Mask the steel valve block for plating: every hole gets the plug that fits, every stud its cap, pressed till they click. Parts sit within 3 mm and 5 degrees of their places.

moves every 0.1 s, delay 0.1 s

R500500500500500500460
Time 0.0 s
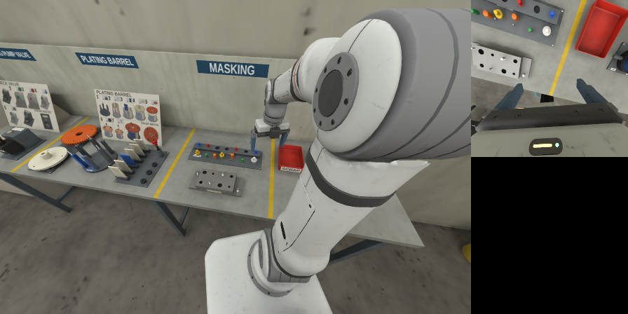C548 R532611365500600501598500519110e531513280

R500504506500501500460
R499511516500503500460
R499520528500504500500
R499527537500504500460
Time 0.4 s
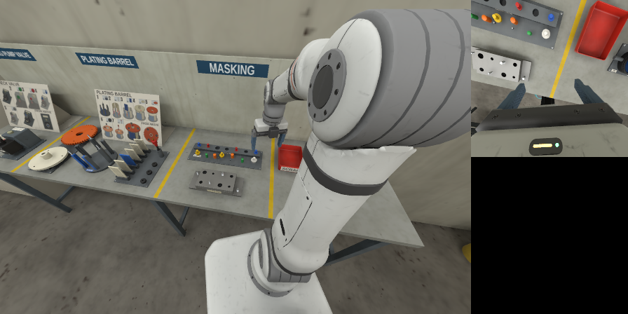C548 R532615371500600500599500516092e531514288

R499530541500504500460
R498531541500504500460
R498531541500504500460
R498532540500503500460
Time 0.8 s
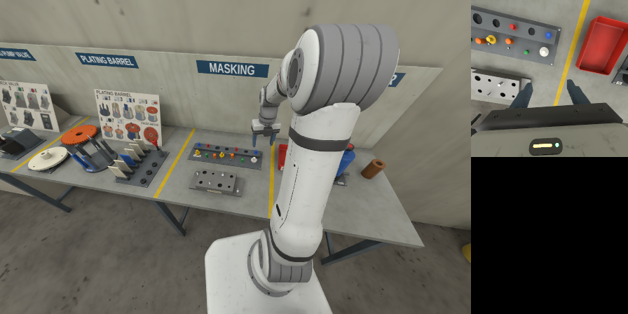C548 R532628388500600500600500510070e531520309

R498533539501504500460
R498534538501504500460
R498535535501504500500
R499536530500504500500
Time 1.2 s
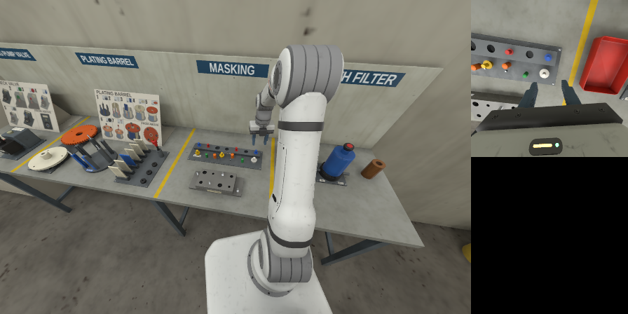C548 R531642404500600500600500504040e530530328

R499532522500503500500
R500525513501502500500
R500516506501502500500
hold
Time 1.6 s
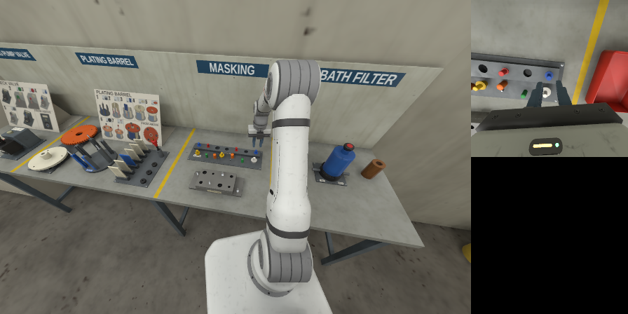C548 R531653410500600500600500500027e530537337

hold
hold
hold
hold
R499510500
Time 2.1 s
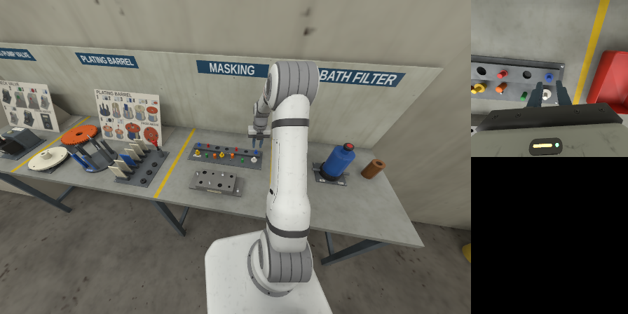C548 R531653410500600500600500500027e530537338

R499519500
R499523500
R500519499
R500514499
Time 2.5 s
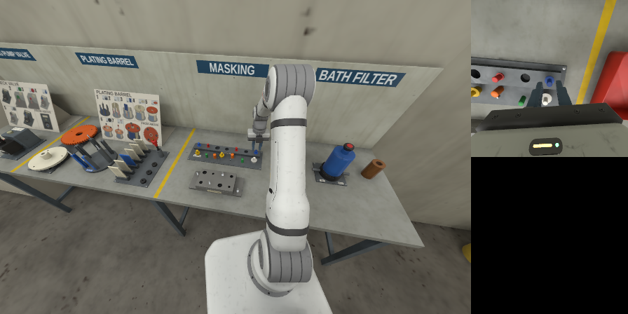C548 R530661410500600500600500500027e530540341

R500509500
R500505500
R500501500
hold
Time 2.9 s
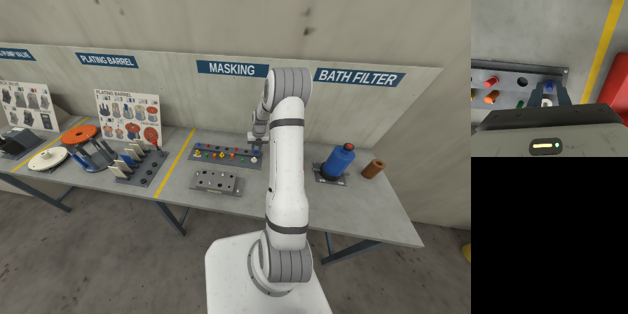C548 R530664410500600500600500500027e530542343

R500499500500500500474
hold
hold
hold
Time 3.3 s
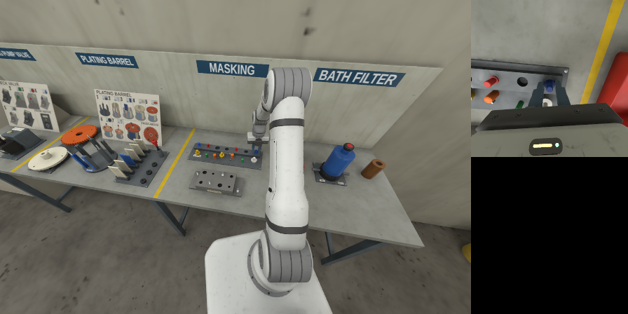C548 R530664410500600500600500500014e530542343

hold
hold
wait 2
R499487499
R497475496
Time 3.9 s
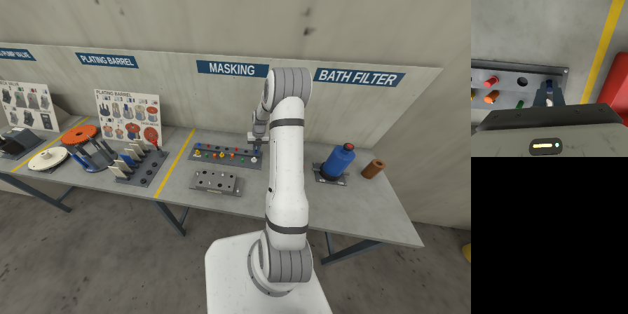C548 R530664410500600500600500500011e530541342

R487473483500501500500
R476480468500503500500
R469485460500505500500
R468487458500505500500
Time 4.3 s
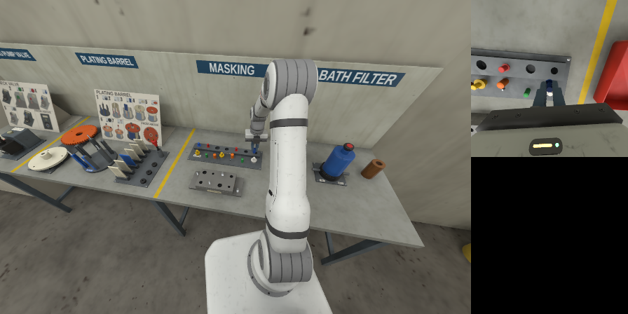C548 R523654402500600500600500497011e526532331

R469489458499505500500
R468491458499505500500
R468493458500505501500
R468494457500504501500
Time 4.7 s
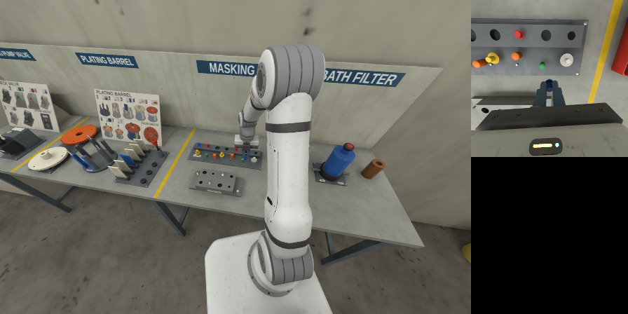C548 R510650384501600500599499490011e521524318

R470497459500504500500
R472500463499504500500
R478505473499504500500
R486508482499503501500
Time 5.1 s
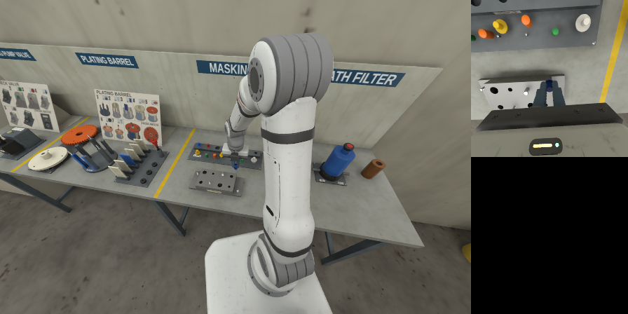C548 R498649368500600500599500484011e517521310

R494506491
R498502497
R500500500500500500500
hold
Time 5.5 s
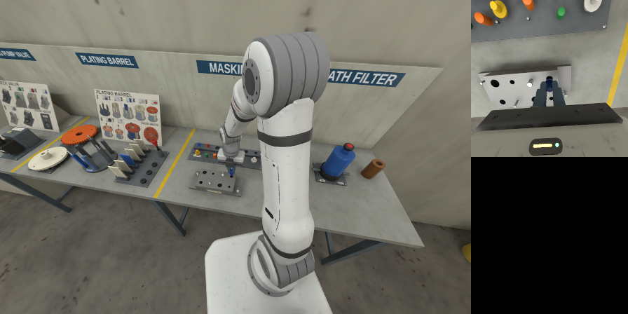C548 R495651365500600500598500482011e516521309

R500501500
R500505499
R500510499
R500512499
R500511500
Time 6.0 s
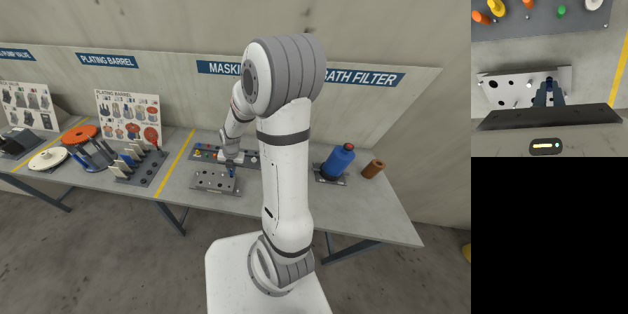C548 R495654365500600500598500482011e515522312

R500511500
R500512500
R500515500
R500518500
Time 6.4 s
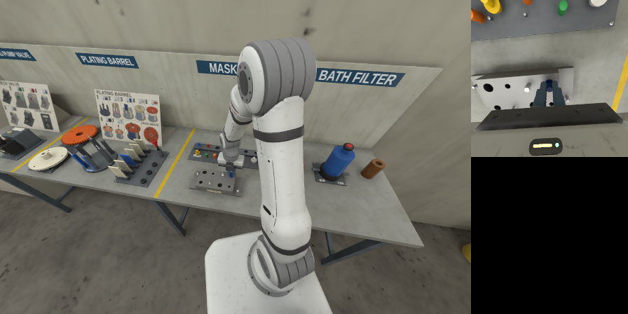C548 R495658365500600500598500482011e514524315

R500515500
hold
hold
R500505500
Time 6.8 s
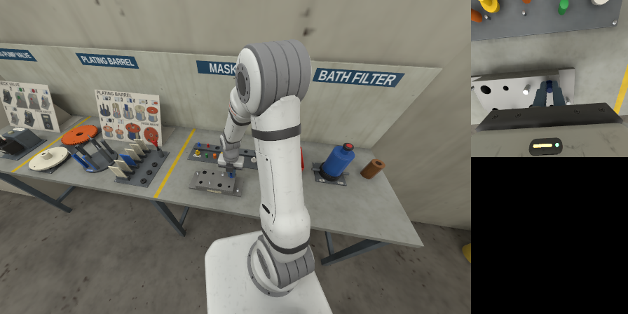C548 R495659365500600500598500482011e514524316

R500499500
R500497500
hold
hold
R500497500500500500515
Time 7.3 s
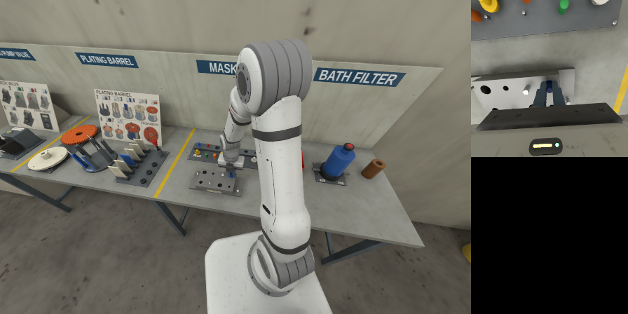C548 R495659365500600500598500482011e514524315

hold
hold
hold
R500498500
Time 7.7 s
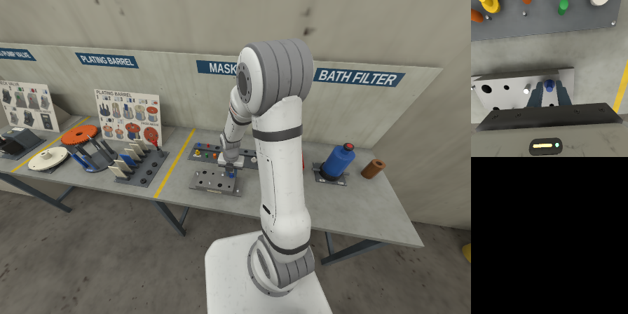C548 R495658365500600500598500482026e514524315

R500487500
R500474502
R502465512
R504463525
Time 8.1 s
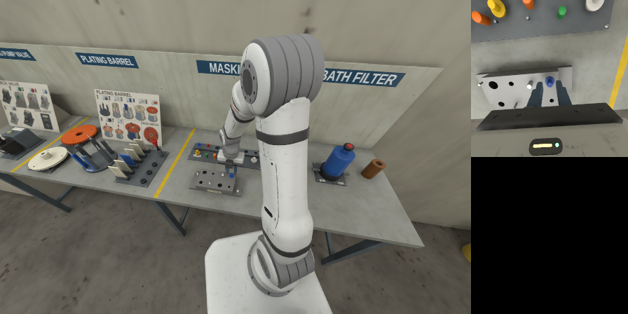C548 R495649367500600500598500482026e517521309

R505474540
R506488548
R506501552
R506508553
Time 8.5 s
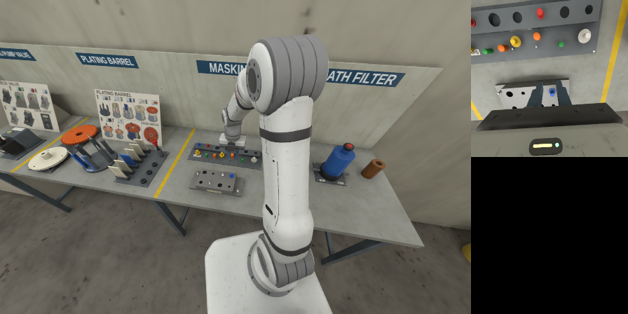C548 R498642385500600499598500482026e518524316

R507513552
R507517551
R506520547
R505520542
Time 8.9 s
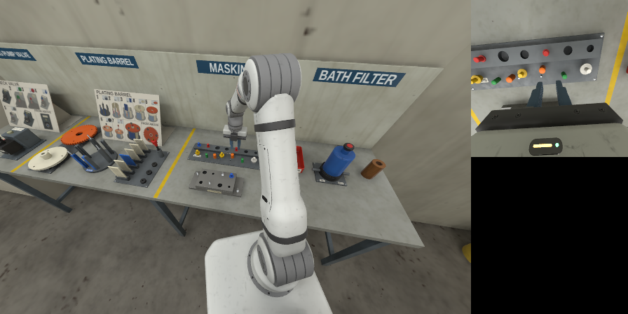C548 R500649406500600499598500482026e517535333

R504518532
R503515521
R502508510
R500502504
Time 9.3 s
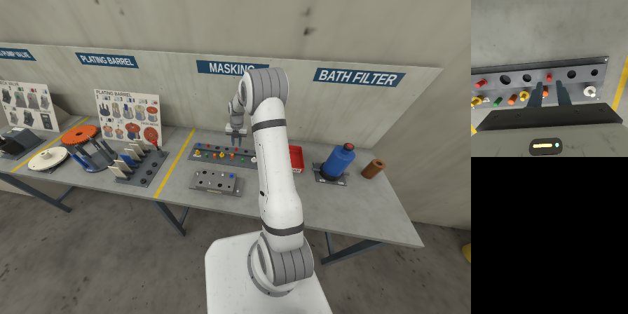C548 R502655416500600499598500482026e516542342

hold
R500500499
R500502499
R500508499
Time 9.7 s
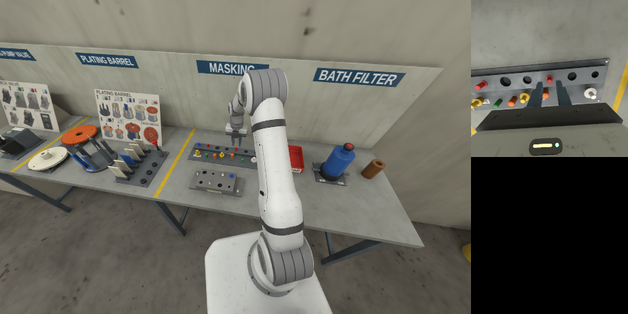C548 R502655416500600500598500482026e516542342

R499515499
R499518499
R500517499
R500512499
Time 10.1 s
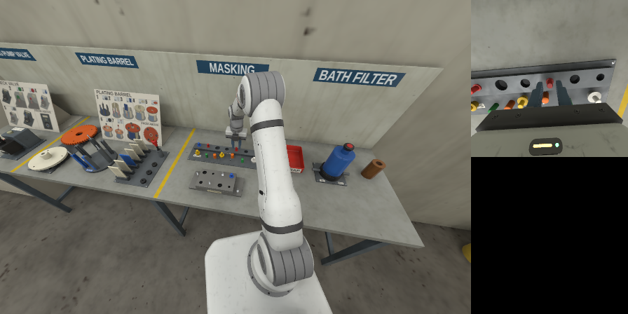C548 R501662415500600500598500482026e516545344

R500508500
hold
R500501500
R500499499500500500474
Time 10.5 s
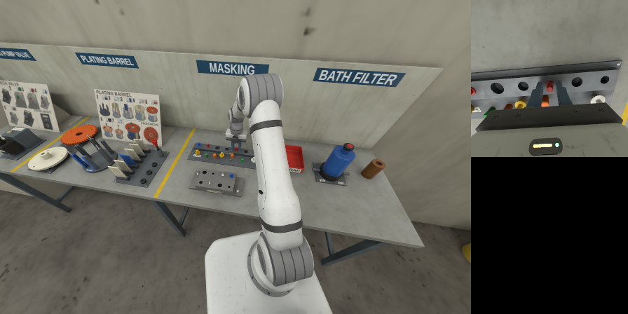C548 R501664416500600500598500482026e515546345

hold
R500500500
hold
hold
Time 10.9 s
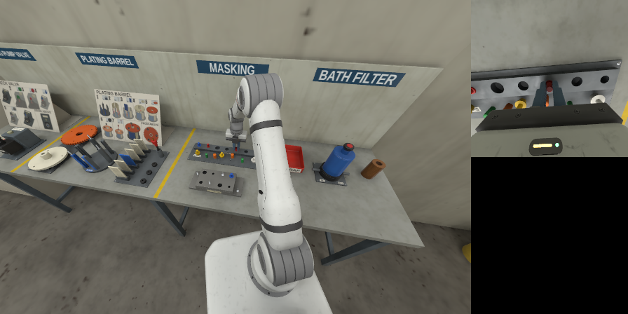C548 R501664416500600500598500482011e515546345

hold
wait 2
R501487500
R500475497
R498470482
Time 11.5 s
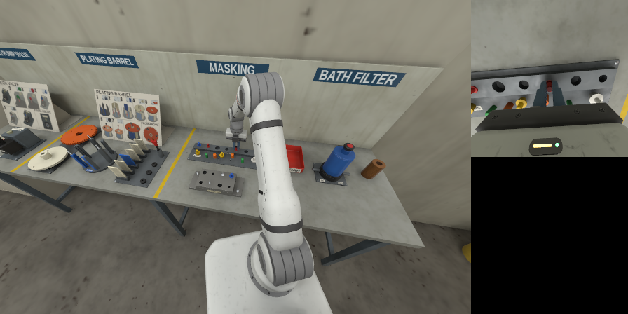C548 R502659415500600500598500482011e516543343

R495474464
R493480453
R493486449
R493491448
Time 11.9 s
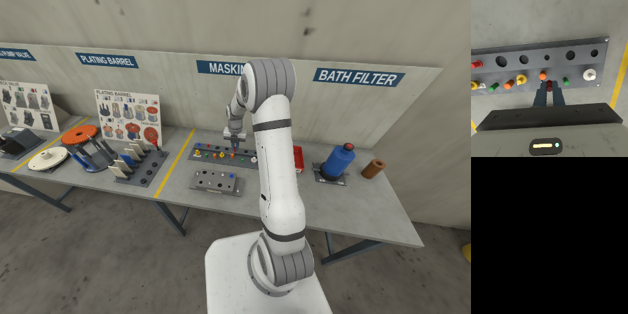C548 R499651398500600500598500482011e516532329

R493492448
R493493447
R493495447
R493498448
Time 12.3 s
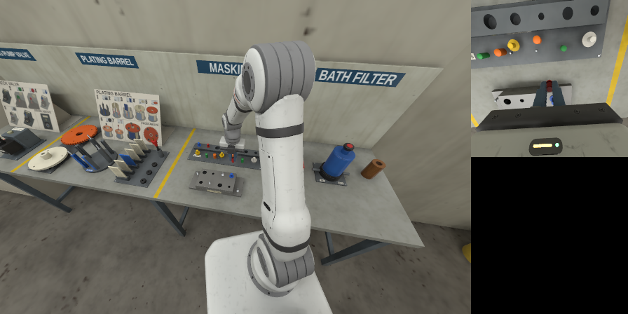C548 R496648376500600500598500482011e517523314

R493499448
R493501450
R494504455
R495508466
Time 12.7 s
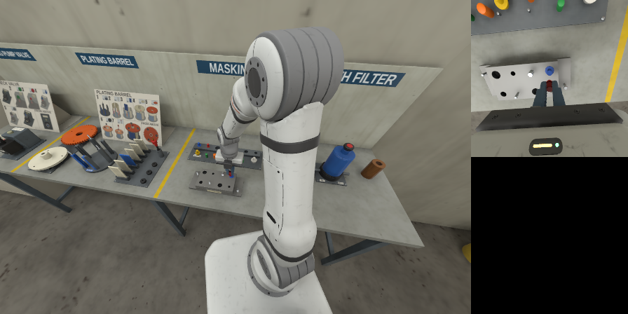C548 R493649356500600500598500482011e517518302

R497509478
R499506490
R500502497
hold
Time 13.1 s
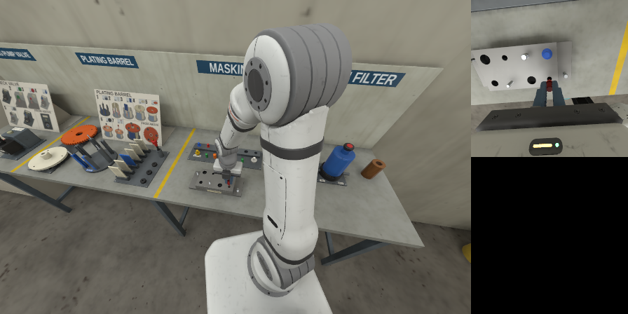C548 R493651350500600500598500482011e517518300

R500500500
R500501500
R500506500
R500510500
R500512500
R500511500
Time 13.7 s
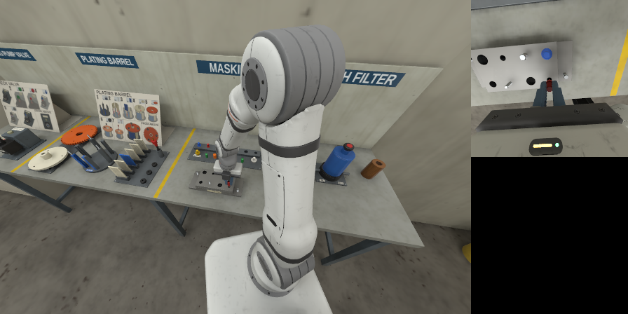C548 R493654350500600500598500482011e515519303

R500511499
R500512500
R500516500
R500519500
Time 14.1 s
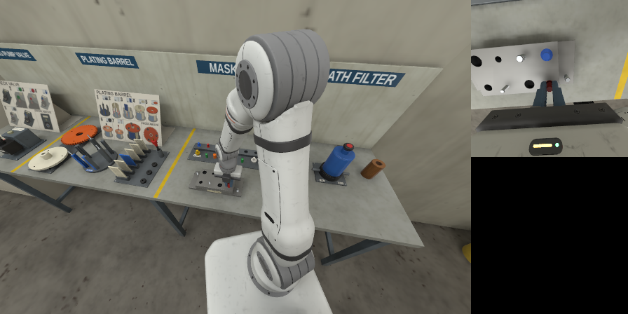C548 R492658350500600500598500482011e513520307

R500517500
hold
hold
R500506500
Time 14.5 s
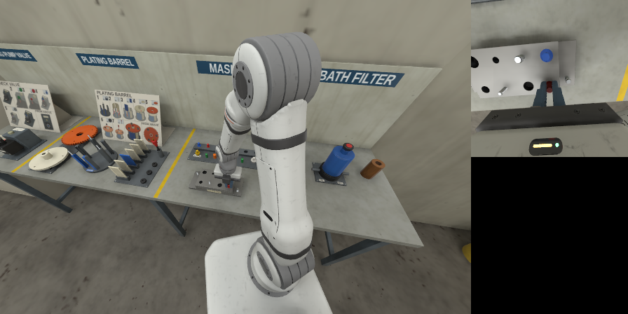C548 R492659350500600500598500482011e513521308

R500499500
R500498500
R500497500
hold
hold
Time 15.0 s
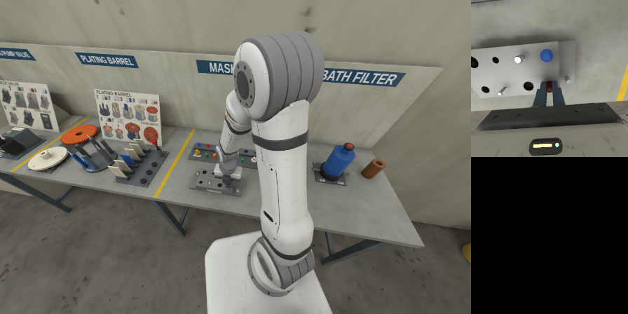C548 R493659350500600500598500482011e513520307

R500497500500501500515
hold
hold
hold
hold
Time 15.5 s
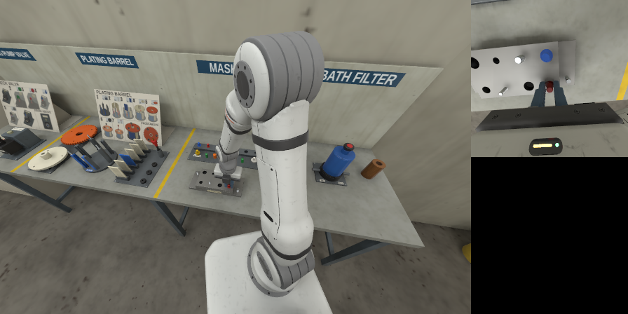C548 R492658350500600500598500481025e514520306

hold
R500493500
R500480501
R495468508
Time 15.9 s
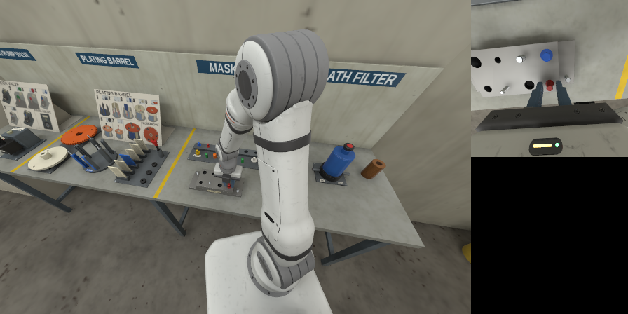C548 R492655350500600500598500481026e515519303

R487463520
R479466533
R474475542
R472485546
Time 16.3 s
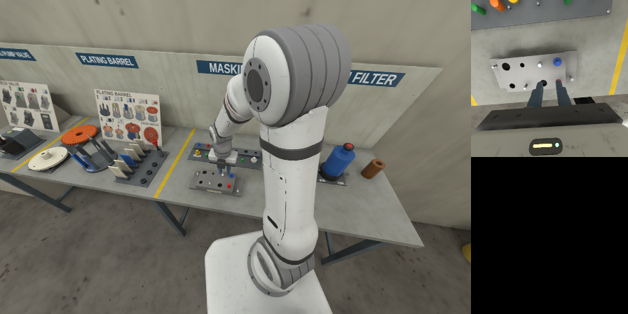C548 R485641362500600500598500481026e515518302

R470492547
R470496548
R470499548
R470503549501500500500
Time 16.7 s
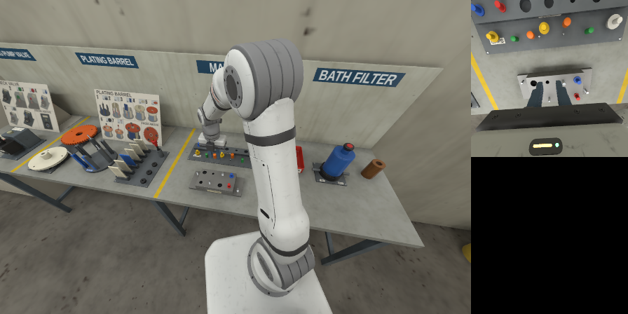C548 R473639382500600499598500481026e507525315

R470505549
R470507548
R470509547
R470512547
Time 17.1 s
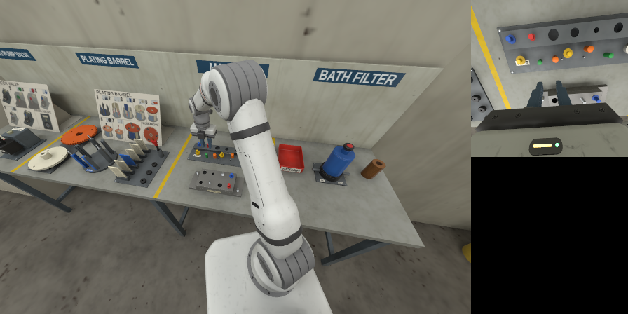C548 R460641402500600500598500481026e499538330

R471515547
R472518545
R474521541
R480522532
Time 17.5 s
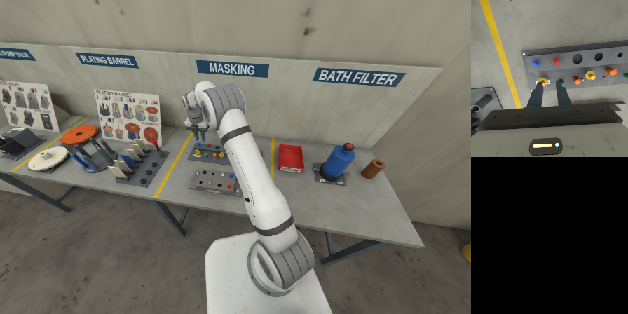C548 R449649420500600500598500481026e490556344

R487521521
R494515511
hold
R499501501
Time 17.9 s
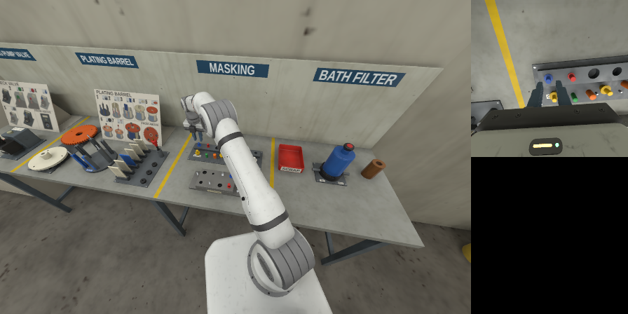C548 R445655426500600500598500481026e487566349

hold
hold
R499508499
R499516499
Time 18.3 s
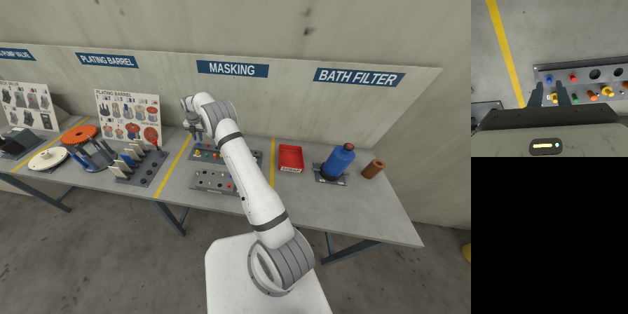C548 R445656426500600500598500481026e487566349

R499520499
R499516500
R500511499
R500508499
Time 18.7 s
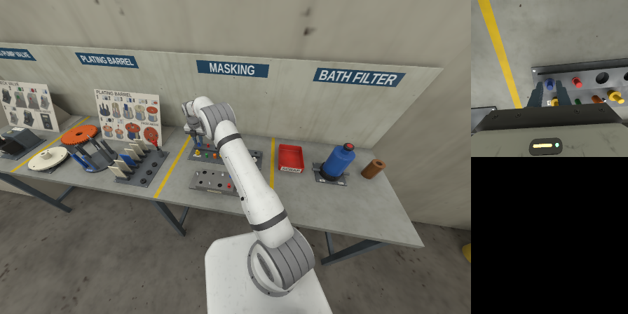C548 R444663426500600500598500481026e486569350

hold
hold
R500499500500499500474
hold
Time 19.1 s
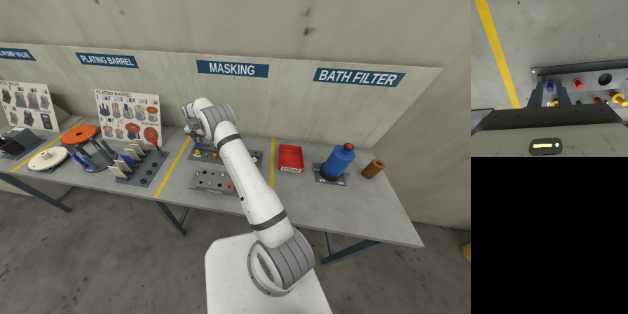C548 R444664426500600500598500482026e486570351

R500500500500500500500
hold
hold
hold
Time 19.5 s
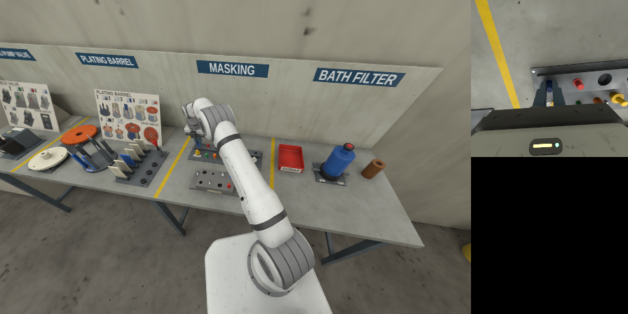C548 R444664426500600500598500482011e486570351

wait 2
R501487499
R501474496
R504470479
R508476461
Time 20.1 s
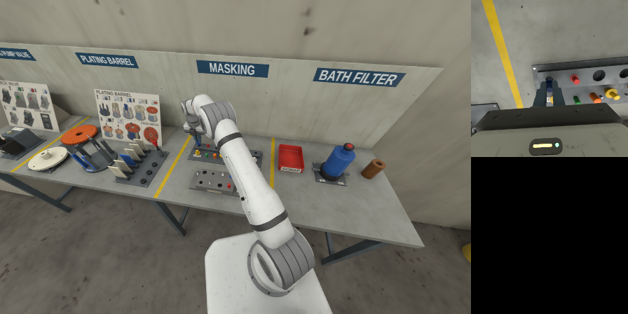C548 R445656423500600500598500482011e487563347

R510483449
R511488447
R511493446
R511494446
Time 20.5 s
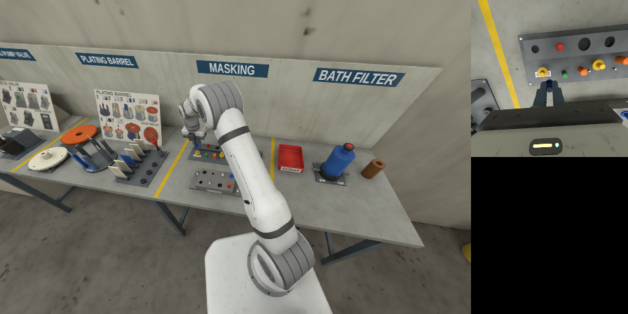C548 R449651401500600501598500482011e492544333

R511496445
R510497445
R511498446
R511498447
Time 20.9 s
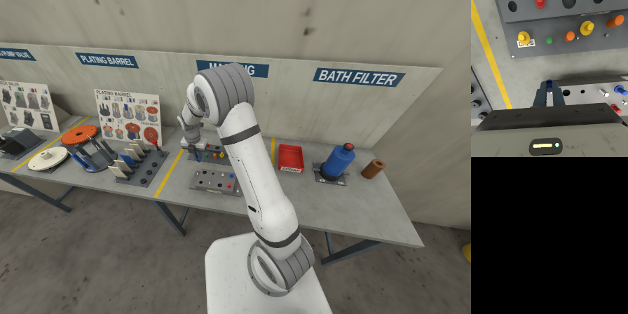C548 R454650379500600501598500482011e496532320

R510500449
R509501452
R507503462
R506503474
